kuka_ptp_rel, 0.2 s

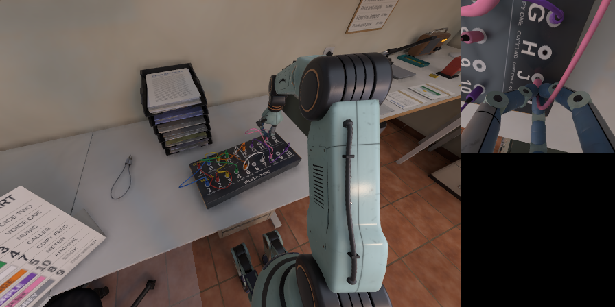R joints 19 30 83 4 57 -12, 515 -183 846, 0 -1 -100, 99 -16 0, 4, tips 0 -9 147, 8 5 147, -10 7 148. Torso joints 150. Base. Camera 53 184 1394, 58 -21 -79, -34 -94 0

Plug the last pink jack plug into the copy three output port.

PTP_REL {A1 0.28, A2 0.43, A3 -0.09, A4 0.08, A5 -0.32, A6 -0.34}
GRIP(0.0)
SET_thumb({thumb_x 0.0, thumb_y 5.3, thumb_z -3.6})
SET_index({index_x -6.1, index_y -3.2, index_z -4.5})
SET_middle({middle_x 8.5, middle_y -5.4, middle_z -5.6})
